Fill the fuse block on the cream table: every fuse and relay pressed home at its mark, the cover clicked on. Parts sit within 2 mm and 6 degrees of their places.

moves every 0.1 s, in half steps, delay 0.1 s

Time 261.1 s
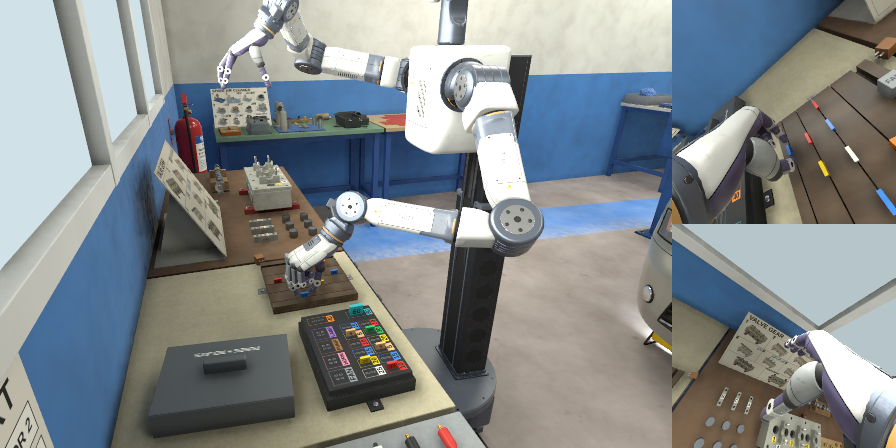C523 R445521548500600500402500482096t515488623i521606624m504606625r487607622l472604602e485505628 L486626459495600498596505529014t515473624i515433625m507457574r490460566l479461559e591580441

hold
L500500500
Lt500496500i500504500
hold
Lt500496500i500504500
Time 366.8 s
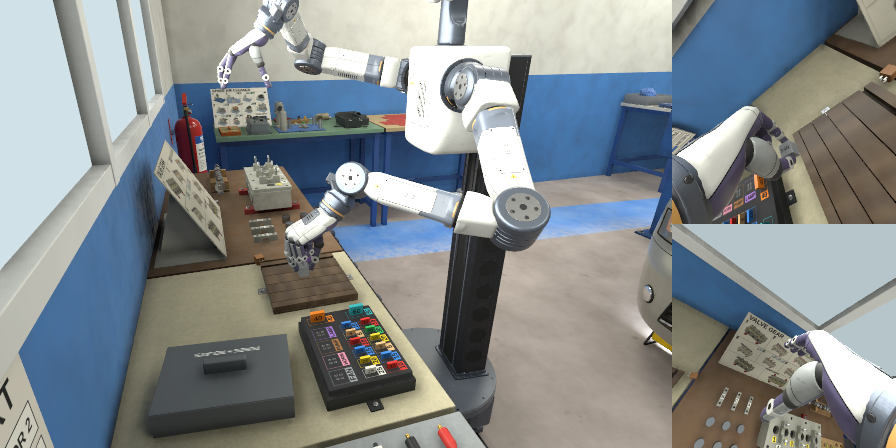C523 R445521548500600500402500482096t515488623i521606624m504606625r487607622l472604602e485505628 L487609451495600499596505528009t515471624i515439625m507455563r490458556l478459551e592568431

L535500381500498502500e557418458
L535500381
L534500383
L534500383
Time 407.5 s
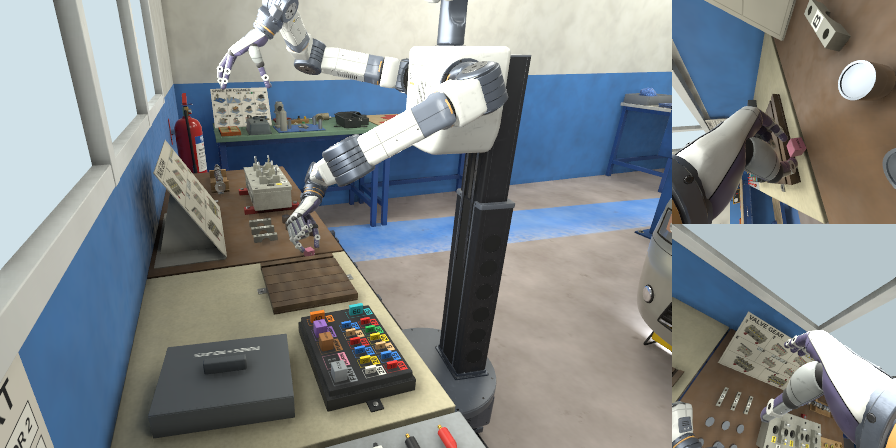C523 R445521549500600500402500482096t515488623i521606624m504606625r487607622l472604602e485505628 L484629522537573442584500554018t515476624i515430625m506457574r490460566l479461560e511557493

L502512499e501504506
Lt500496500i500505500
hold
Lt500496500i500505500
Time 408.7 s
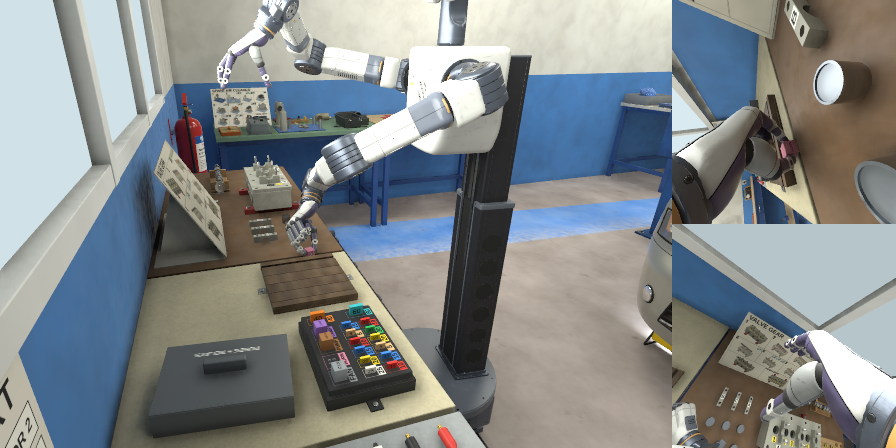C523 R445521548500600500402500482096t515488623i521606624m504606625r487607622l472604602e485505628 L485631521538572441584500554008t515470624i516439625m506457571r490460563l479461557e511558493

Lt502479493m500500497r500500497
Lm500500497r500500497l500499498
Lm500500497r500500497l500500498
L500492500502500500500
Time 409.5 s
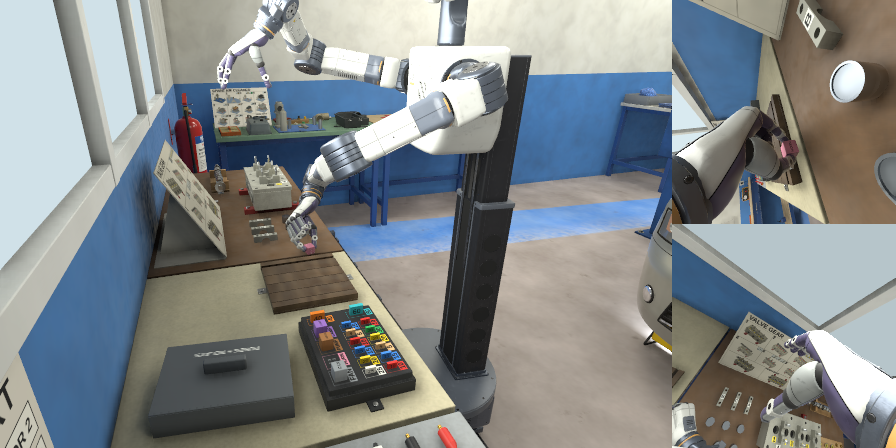C523 R445521548500600500402500482096t515488623i521606624m504606625r487607622l472604602e485505628 L484625520535577446584500554008t515470624i517438625m506456565r490459557l479460552e510553485

L472462419544494531500e523436360
L465482397552492533500e550444343
L463494388553492535500t503479493r500499499l500499499e584470337
L460496385555494538500
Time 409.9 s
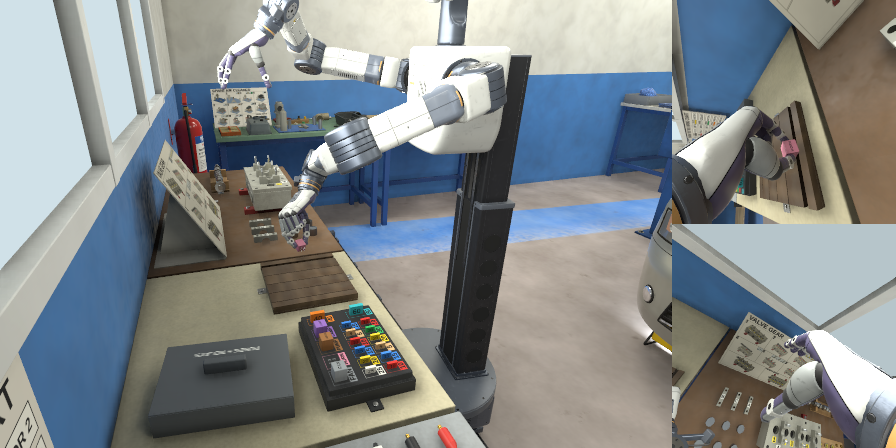C523 R445521548500600500402500482096t515488623i521606624m504606625r487607622l472604602e485505628 L477619505517595476582500558008t515470624i517438625m506455563r490459557l478459551e520543454

L460498385554494540500
L460500385552494541500
L462502386552494541500e624492413
L461504388550492541500e615496433
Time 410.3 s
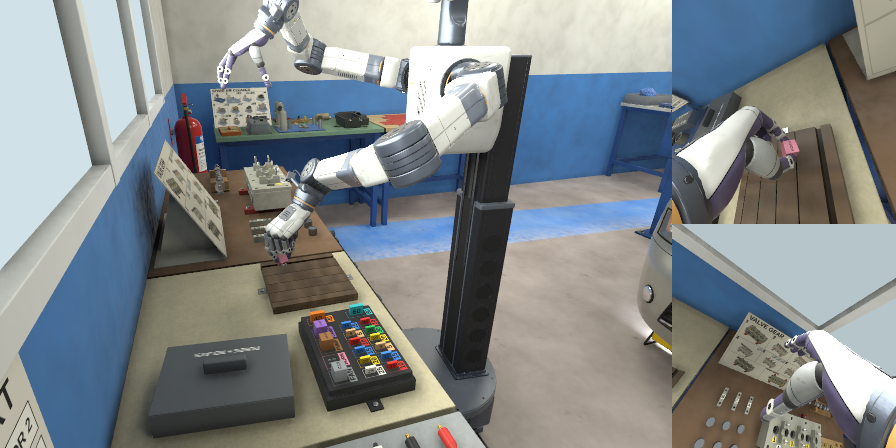C523 R445521548500600500402500482096t515488623i521606624m504606625r487607622l472604602e485505628 L468619483490599513579500561008t516470624i517438625m506455563r490458556l478458551e545541430

L463504397546494540500e593502456
L467512408541494537500
L472520421536496531500
L481534444531496526500
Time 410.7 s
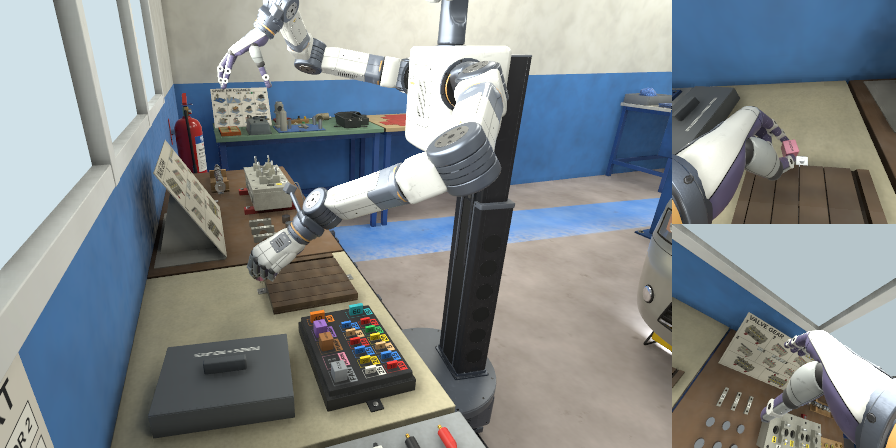C523 R445520548500600500402500482096t515488623i521606624m504606625r487607622l472604602e485505628 L459619464465584542576500564008t516470624i517438625m506455563r490458556l478458551e560543423

L489544462525496523500
L496546481519496517500
L500538492
L500526500503498503500
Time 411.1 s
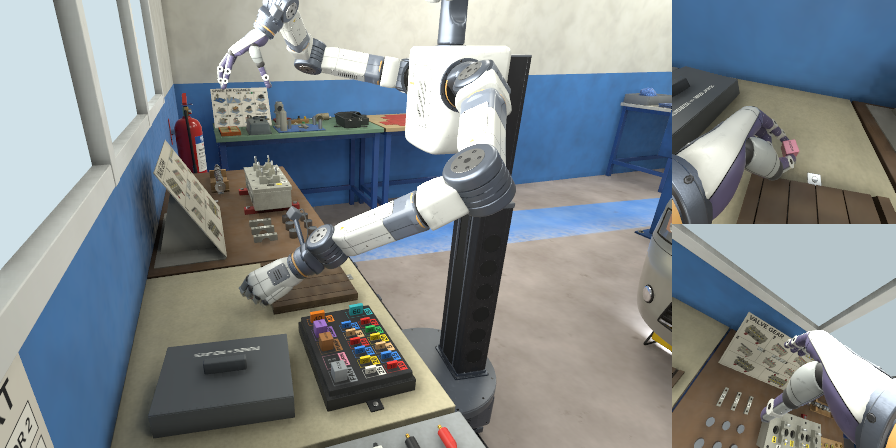C523 R445521548500600500402500482096t515488623i521606624m504606625r487607622l472604602e485505628 L457626457453570554575500566008t516470624i517438625m506455563r490458556l478458551e566554425

L500514502t504479493r500499500
L500508500
hold
L500502500
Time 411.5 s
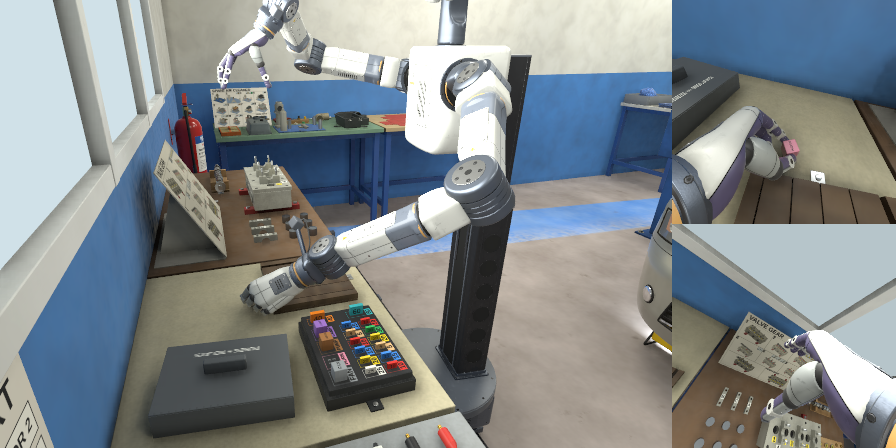C523 R445521548500600500402500482096t515488623i521606624m504606625r487607622l472604602e485505628 L456629457453570554575500566008t517470624i517438625m506455563r490457556l478458551e566556426

hold
Lt501489497i501510497
Lt499500500i500501500
Lt500502500i500498500
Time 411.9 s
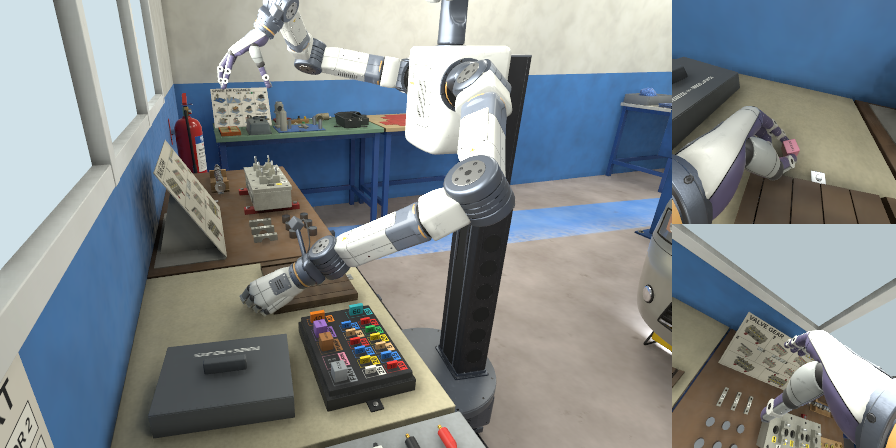C523 R445521548500600500402500482096t515488623i521606624m504606625r487607622l472604602e485505628 L456629457453570554575500566009t517471624i516438625m506455563r490457556l478458551e566556426

Lt500504500i500496500
Lt500504500i500496500
hold
Lt499502500i499497500m500501505r500501502l500501501
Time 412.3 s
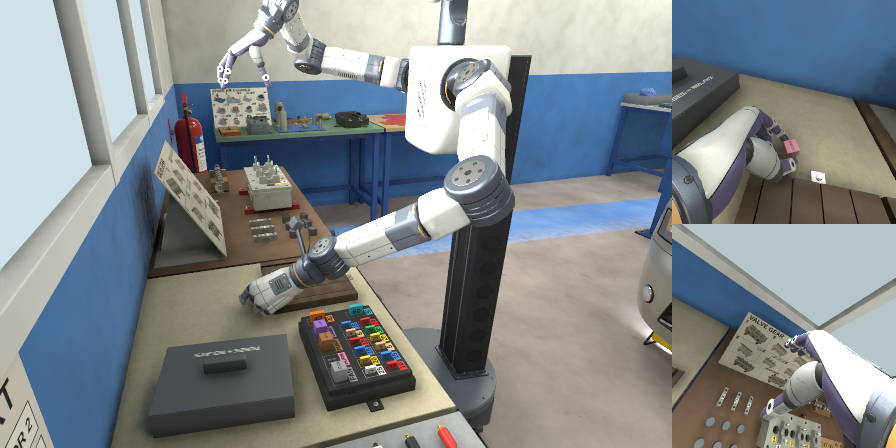C523 R445521548500600500402500482096t515488623i521606624m504606625r487607622l472604602e485505628 L457629457453570554575500566016t517475624i516433625m506455563r490457556l478458551e566556426

Lm500500506r500502506l501502505
Lt499501500i499498500m500500506r500501504l500502504
Lm500500506r500501503l501502506
Lt499500500m500500502r500502504
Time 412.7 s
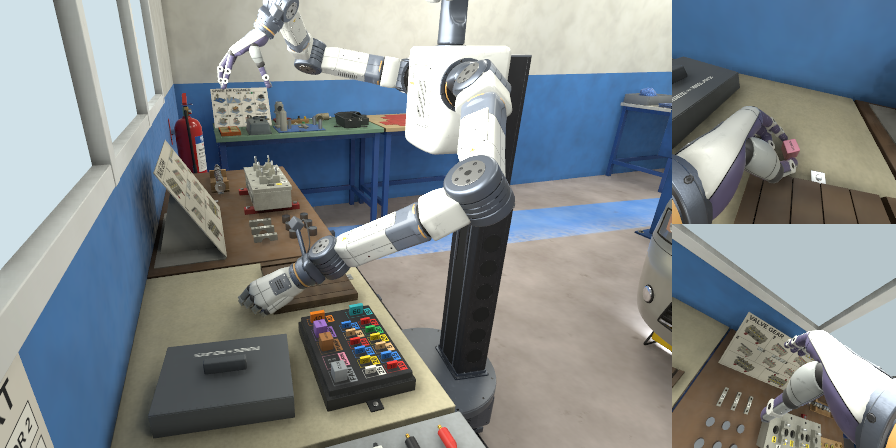C523 R445521548500600500402500482096t515488623i521606624m504606625r487607622l472604602e485505628 L457629457453570554575500566018t516476624i515431625m506456570r490459561l478460556e566556426

Lm500500502l501500504
Lm500500502l500500502
Lr500500502
Lm500500502r500499501
Lr500499501
hold
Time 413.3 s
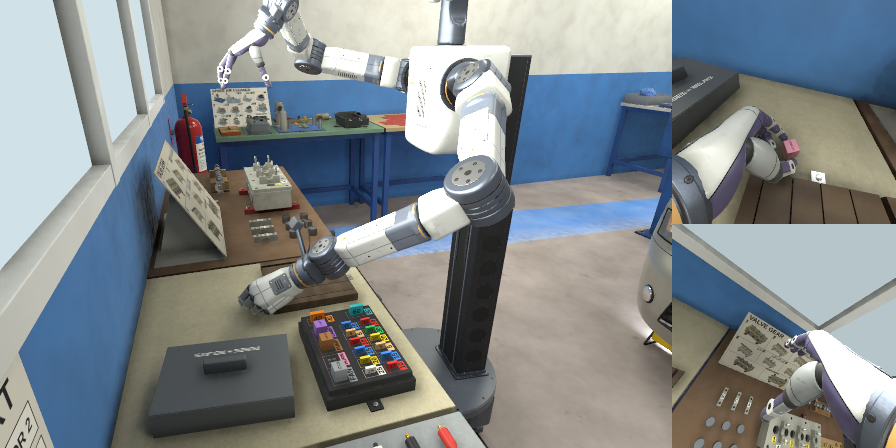C523 R445521548500600500402500482096t515488623i521606624m504606625r487607622l472604602e485505628 L457629457453570554575500566018t515476624i515430625m507456574r490460566l479461559e566556426

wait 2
L500498500
L500486500498496500500
L500474502495488497500
L499474504490472489500e481474493
L501484506486456482500e467484502
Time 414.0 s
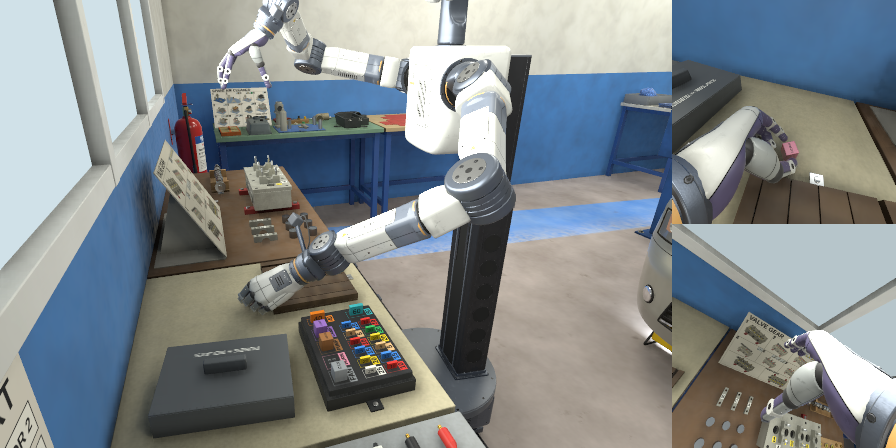C523 R445521548500600500402500482096t515488623i521606624m504606625r487607622l472604602e485505628 L456626457451572549571500571018t515476624i515430625m507456574r490460566l479461559e565552425

L500488508485450478500
L500490508485448476500
L500492510488446474500t500494499i500506499
L500492510490446473500t500500501i500501500
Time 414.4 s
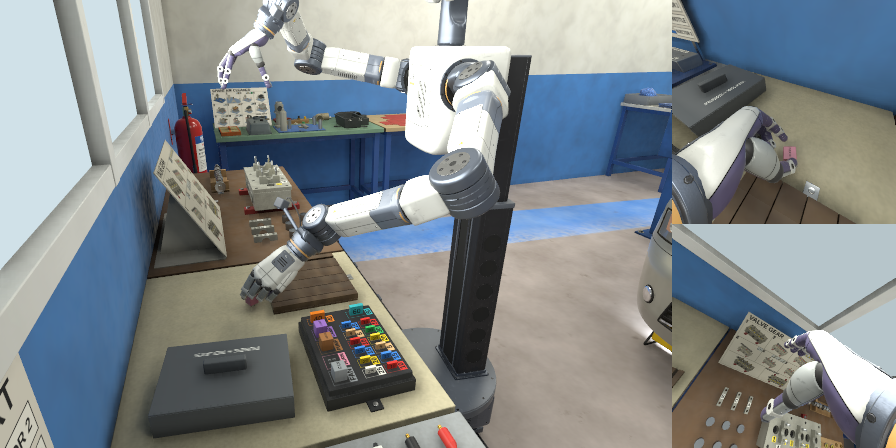C523 R445521548500600500402500482096t515488623i521606624m504606625r487607622l472604602e485505628 L457624457449583523541500591017t515476624i515431625m507456574r490460566l479461559e555554429

L498492510492446473500t501492498i501508498m500500499r500500499l500500499e427516546
L498492510494446472500t500502500i500498500m500500501r500500501l501500500e426512552
L496492509497446470500t500502500e426512558
L497494512501444471500i499496501l500500501e427512563
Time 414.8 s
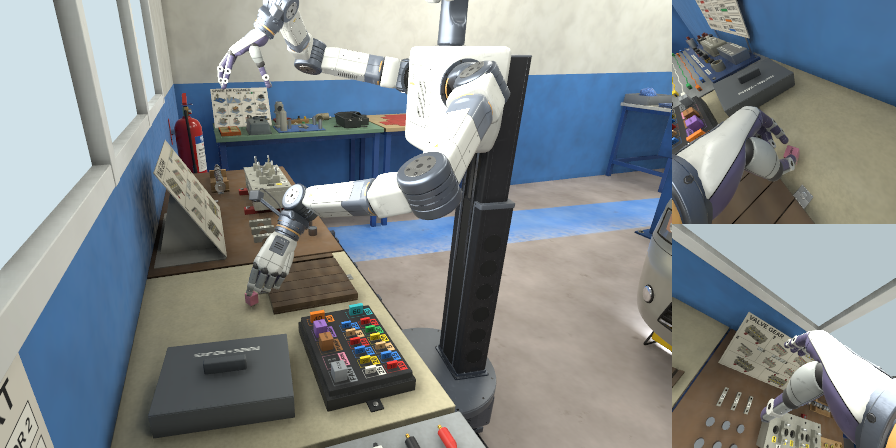C523 R445520548500600500402500482096t515488623i521606624m504606625r487607622l472604602e485505628 L457622458461592502505500600012t515472623i516434624m507456574r490460566l479461559e541557439

L497494512503444472500
L498494510505446472500
L496496507508446473500
L499498506512446474500
